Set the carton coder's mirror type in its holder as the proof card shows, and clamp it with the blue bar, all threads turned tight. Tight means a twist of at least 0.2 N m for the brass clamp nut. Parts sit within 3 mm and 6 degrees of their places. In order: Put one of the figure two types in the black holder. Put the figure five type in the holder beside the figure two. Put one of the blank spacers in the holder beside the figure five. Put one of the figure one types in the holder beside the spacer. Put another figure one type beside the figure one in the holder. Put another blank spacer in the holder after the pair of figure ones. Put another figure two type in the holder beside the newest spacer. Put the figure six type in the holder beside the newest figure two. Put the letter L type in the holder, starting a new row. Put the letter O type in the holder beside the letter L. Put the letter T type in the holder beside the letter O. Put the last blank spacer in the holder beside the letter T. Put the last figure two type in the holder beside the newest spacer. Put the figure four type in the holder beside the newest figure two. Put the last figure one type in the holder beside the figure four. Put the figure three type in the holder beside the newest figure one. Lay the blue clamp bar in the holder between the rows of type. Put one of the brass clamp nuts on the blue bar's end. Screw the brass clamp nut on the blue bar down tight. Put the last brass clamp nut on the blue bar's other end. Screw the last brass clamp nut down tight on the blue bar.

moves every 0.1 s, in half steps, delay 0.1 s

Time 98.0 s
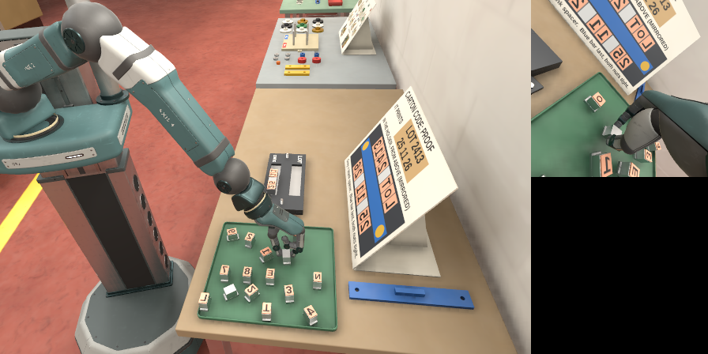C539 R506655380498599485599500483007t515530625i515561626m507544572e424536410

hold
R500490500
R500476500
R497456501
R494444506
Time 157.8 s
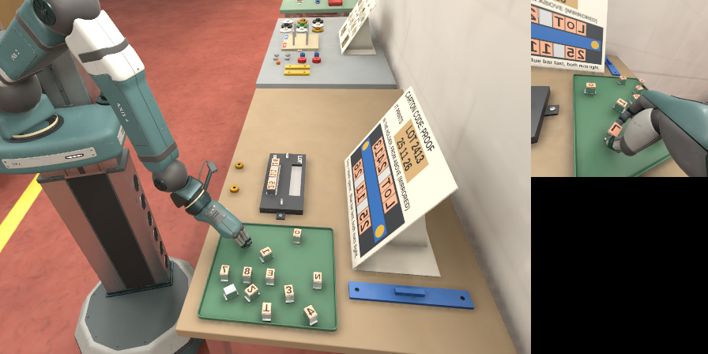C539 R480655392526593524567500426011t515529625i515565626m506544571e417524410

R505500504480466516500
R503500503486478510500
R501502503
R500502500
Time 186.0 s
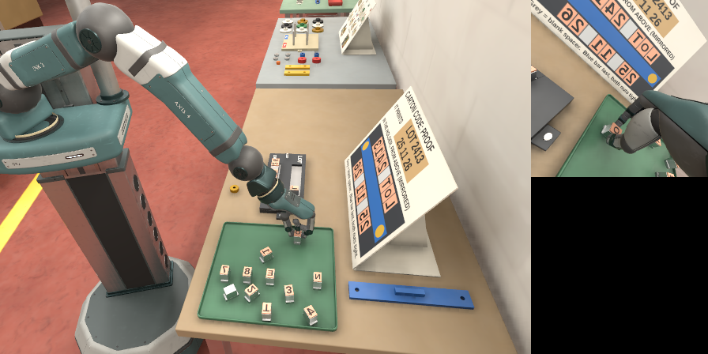C539 R514655394499600496597500477006t515532625i515562625m506544572e427538416

R499502502489484503500
R499502504485478501500
R498502506479470501500
R498504506472464501500
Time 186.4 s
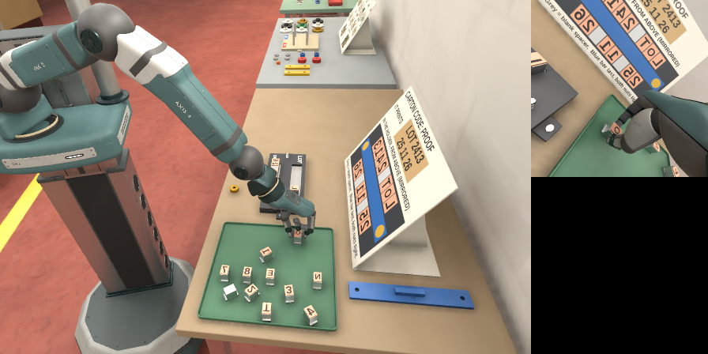C539 R514655394499599488599500488006t515532625i515562625m506544571e427538416

R498504506471462499500
R498504506469464498500
R496504505468464496500
R496504507466466493500
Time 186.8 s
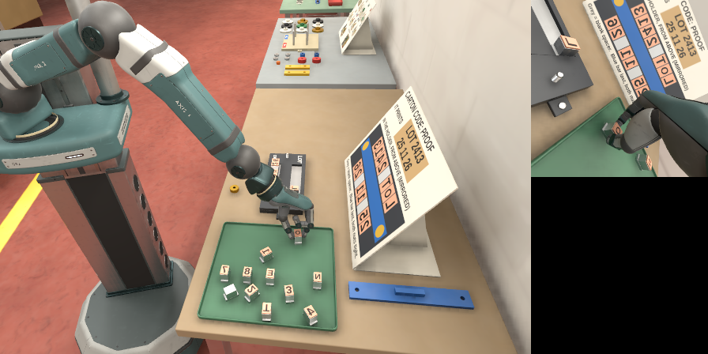C539 R514655394505595469599500514006t515532625i515562625m506544571e427538418

R494506506468468489500
R494506504466470489500
R494506504465472486500
R494508504465474484500
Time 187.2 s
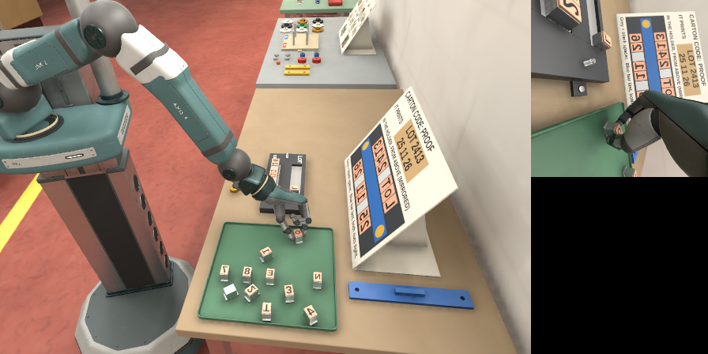C539 R514656395521584450593499537006t515532625i515562625m506544571e428538419

R494508504464476482500
R495508503466480480500
R496506501479488487500
R498502499491496495500
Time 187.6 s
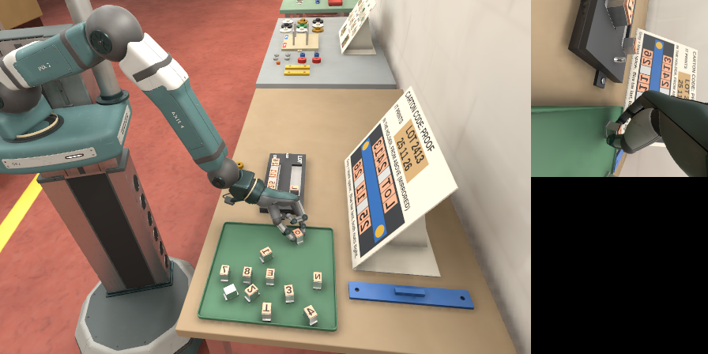C539 R513656395540566436585500553006t515532625i515562625m506544571e429541420

hold
R500500500
Rt500502499m500500499
Rt500501500i500499500
Rt500499500i500501500m500500501
Rt500497500i500503500m500500501
Rt500495500i500506500
Rt501493500i500507500m500500501
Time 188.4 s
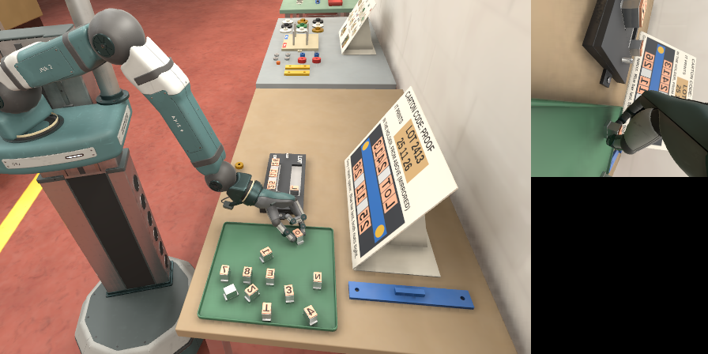C539 R513657395543563435584500555008t515531625i515563626m506544572e429542420

Ri500504500m500500502
Rt501498500
hold
hold
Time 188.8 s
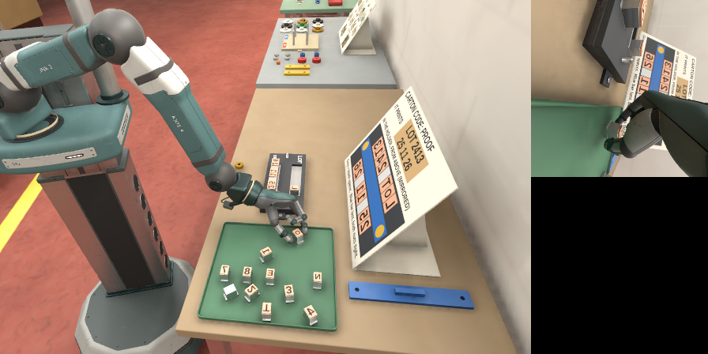C539 R513657395543563435584500555017t515525625i515569626m506544574e429542420

R500498500
R500488500
R500476500503502499500t500498500i500502500
R501468498516510497500
R501470496531520495500
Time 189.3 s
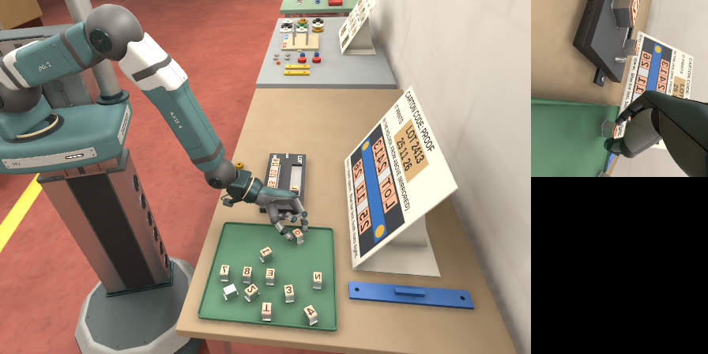C539 R513653395542563435584498554018t515524625i516570626m506544574e429540420

R502478494544528494500
R502490494551534492500
R502494494556536491500
R502496494556538491500
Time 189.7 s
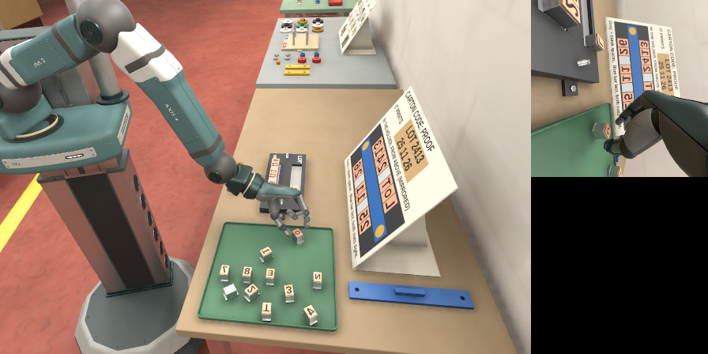C539 R513650395534580451593480531019t515523625i516571626m506544574e427536419

R502496494554538490500
R501498492552538490500
R501498492552538490500
R500498494552540490500
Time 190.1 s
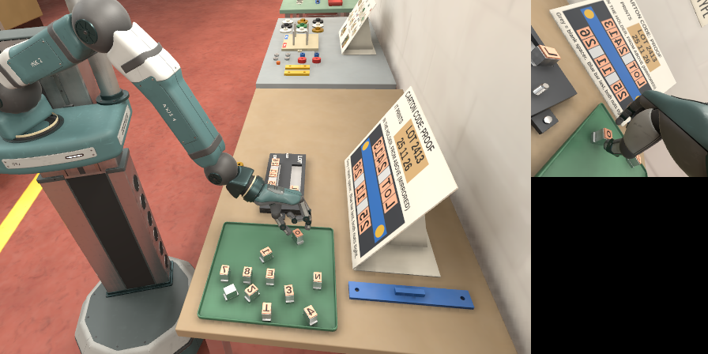C539 R514650394530592476595468495019t515523625i516571626m506544574e426535417

R498498493552540490500
R498500493552540490500
R498502493552540488500
R496502492551540487500
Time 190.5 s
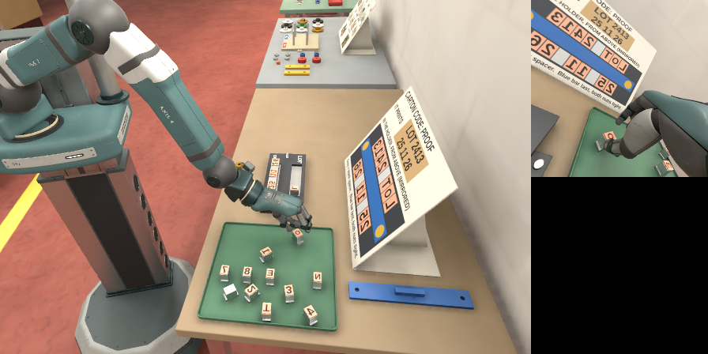C539 R514650394534594503585471457019t515523625i516571626m506544574e425535415

R496502492550540489500
R496502492552540490500
R496504494551540487500
R496506494546538488500
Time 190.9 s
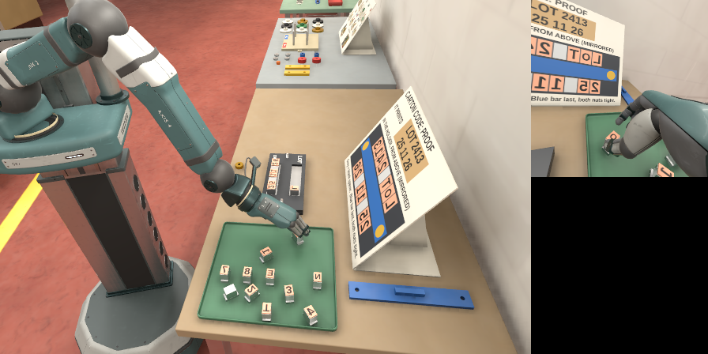C539 R514650394545586525566486426019t515523625i516571626m506544574e425536414

R497516497534528492500
R499524497518516496500
R499524497507506498500
R499516497t500506500i500495500
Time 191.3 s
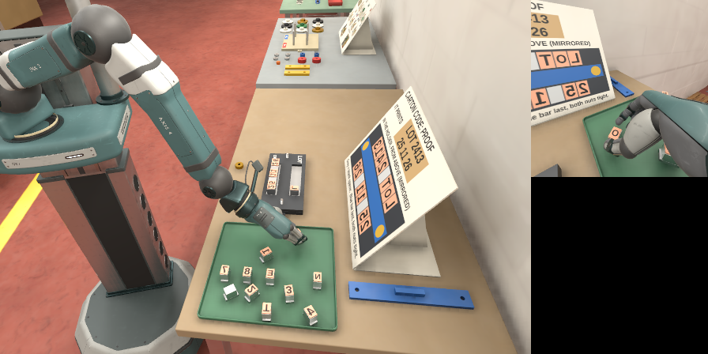C539 R513654394554577533552500415019t515523625i516571626m506544574e426538413

hold
Rt500506500i500494500
Rt500505500i500494500
Rt500505500i500494500
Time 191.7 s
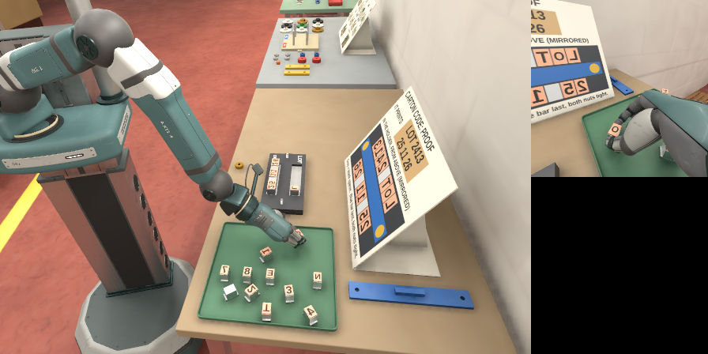C539 R513655393555577533552500415011t516529625i516566626m506544574e427540413

Rt500503499i500497499
Rt500502499m500500498
hold
Rm500500497
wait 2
R500500500499498504500
R502502501496494507500
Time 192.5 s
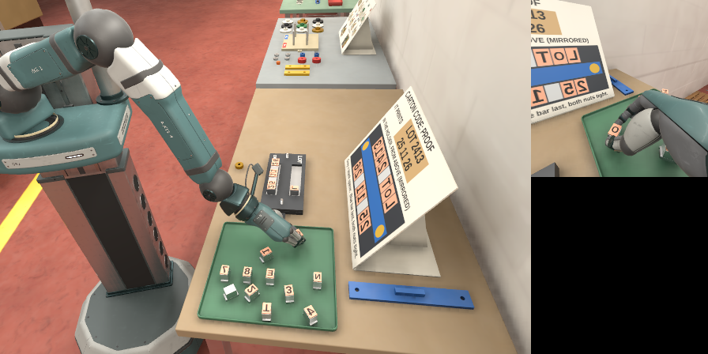C539 R513655393555577533552500415011t515529625i515565626m506544571e427540413

R502500501491488514500
R504500501487484519500
R504498501482476523500
R506498502479470527500
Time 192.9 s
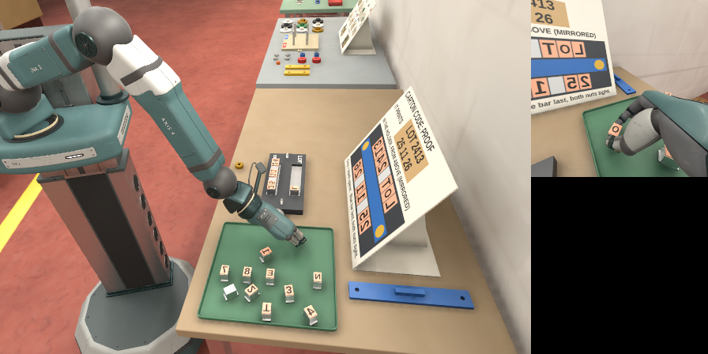C539 R514656393545583532558500419011t516529625i515565625m506544571e426539413

R506498502477466526500
R506498502475464523500
R506500502474464521500
R505500504475462519500
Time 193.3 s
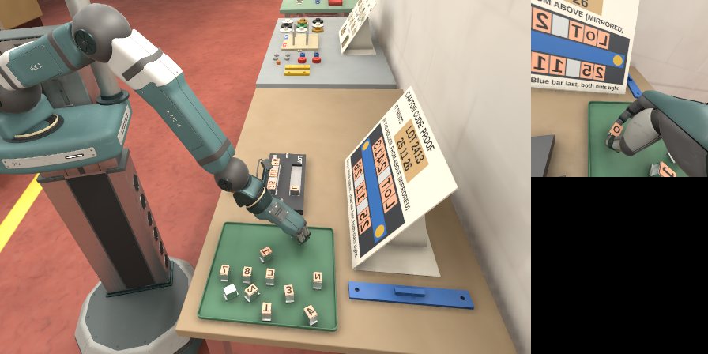C539 R514656393522594525575499434011t516529625i515565625m506544571e426538414

R504500506475462517500
R504500506474460515500
R504500506473460512500
R503502505473462510500
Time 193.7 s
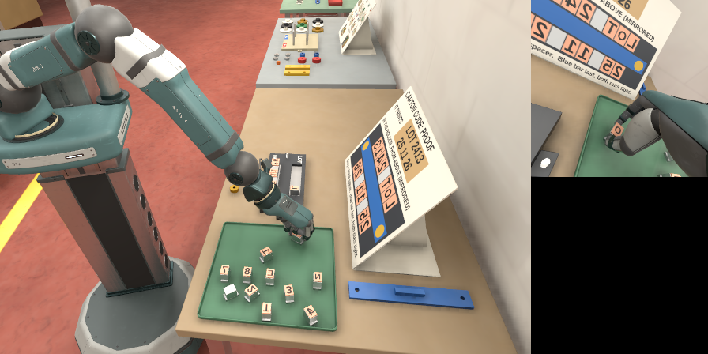C539 R514656394505599510590500457011t516529625i515565625m506544571e427539415

R501502503484476505500
R499502502493490502500
R499494502
R500480500
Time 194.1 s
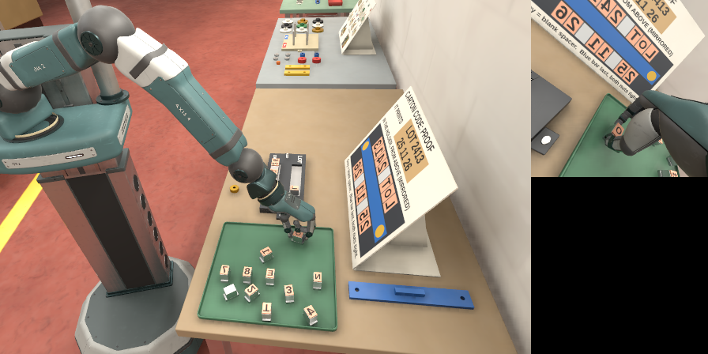C539 R514656394500600498597499475011t516529625i515565625m506544571e427539415

R500460500
R499444504
R500446525502498501500
R501460553502492501500
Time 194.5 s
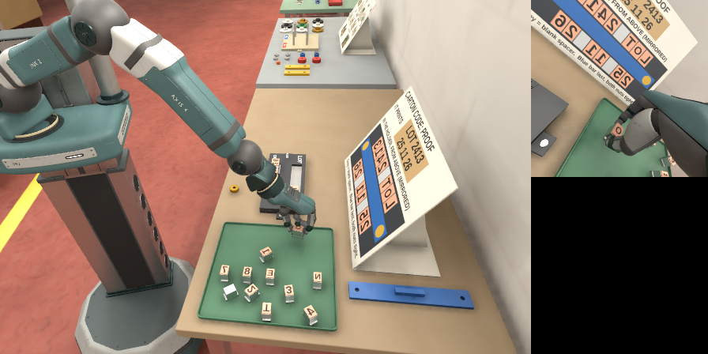C539 R514649394500600498597499475011t516529625i515565625m506544571e425534416

R503478585502488501500
R503490611502484501500
R503496625502482501500
R504498628503482499500
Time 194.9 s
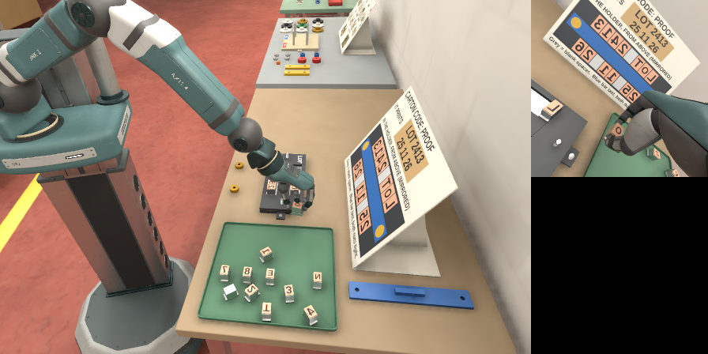C539 R515643410500600499598500482011t515529625i515565625m506544571e424529424

R504498621503484499500
R503502611502484501500
R503512581502488501500
R500524551502494501500
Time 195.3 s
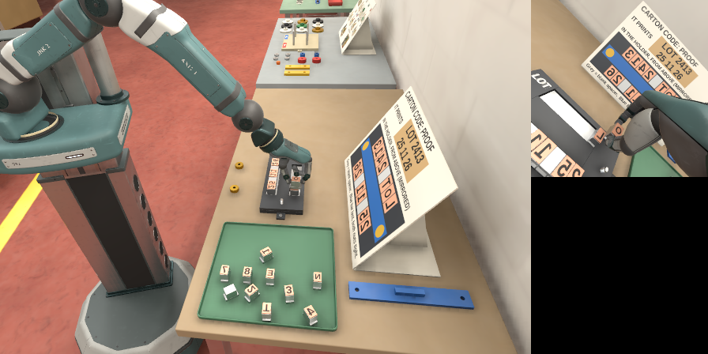C539 R516643434500600501600500495011t515529625i515565625m506544571e425528434

R499532521t499503499
R500532506
R498524499
R498510499
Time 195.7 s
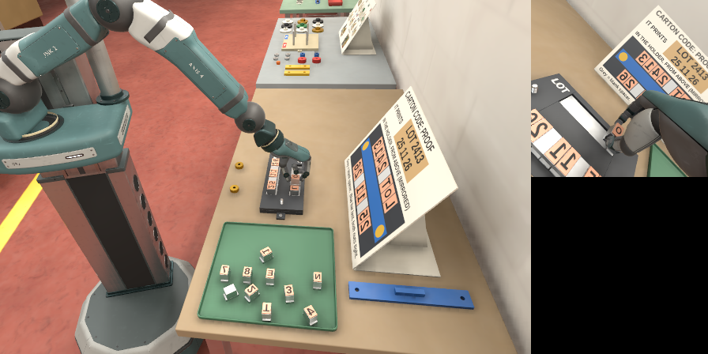C539 R516649440500600501600500497011t515529624i515565625m506544571e427532437

hold
R500500500
hold
R500500500
hold
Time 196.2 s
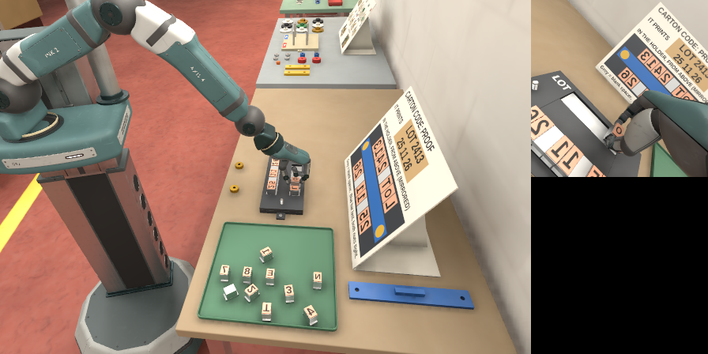C539 R516651440500600501600500497011t514529624i515565625m506544571e427533437

R497504497501504496500
R496508494504506493500
R497512495
R499514497
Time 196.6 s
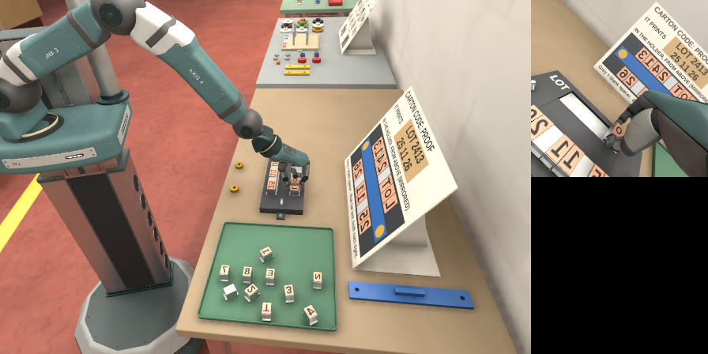C539 R515652439503600503600497495011t514529624i515565625m506544571e427533437

R501512498
R501508498
R501504498
R501502498500500500500
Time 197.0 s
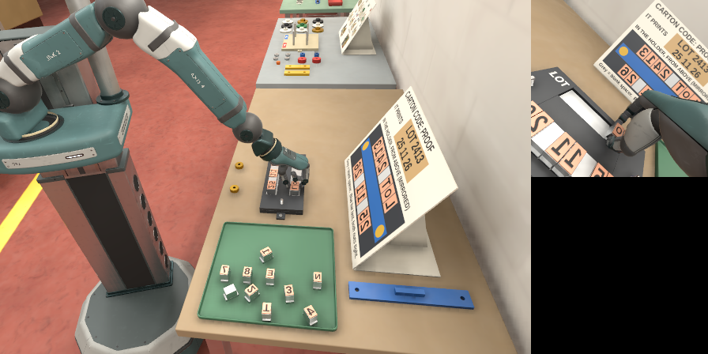C539 R515654439503600503600497494011t514529624i515565625m506544571e428535436

hold
Rt501503500
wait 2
Rt500501500i500499500
Rt500500499i500499500
Rt500498500i500502500
Rt500496500i500505500
Rt500496500
hold
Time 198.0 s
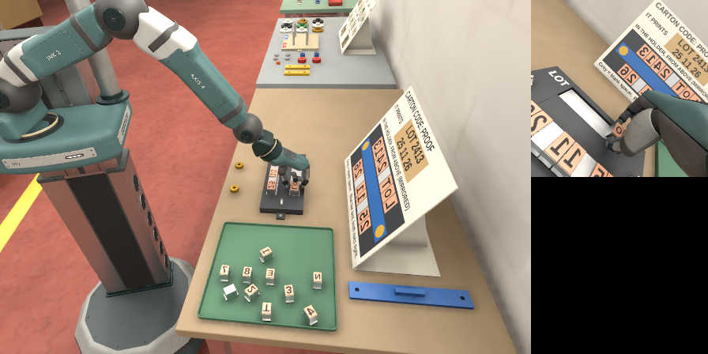C539 R516654439503600503600497494014t515526625i515566625m506544571e428535436

hold
Rm500500502
R499494502
R500482506m500500502
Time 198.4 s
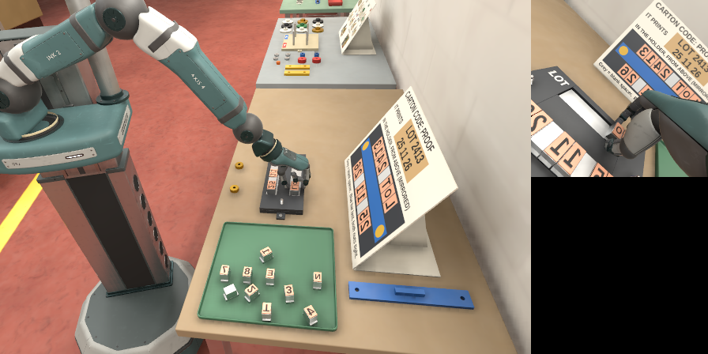C539 R516654439503600503600497494018t515524624i515570626m506544572e428535436

R497470501498498499500t500504499i500497499m500500502
R492462485m499500500
R486468453494500500500t500502500m500500501
R480482415492504499500t500501500m500500499
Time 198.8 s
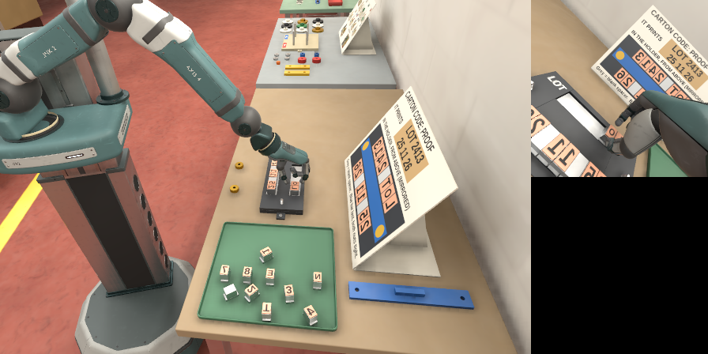C539 R515648437504600502600497495014t515527624i516568625m506544573e426531436

R472496387489506501500m500500498
R469500376487506500500
R469502376487506502500
R469502376487506502500m500500499
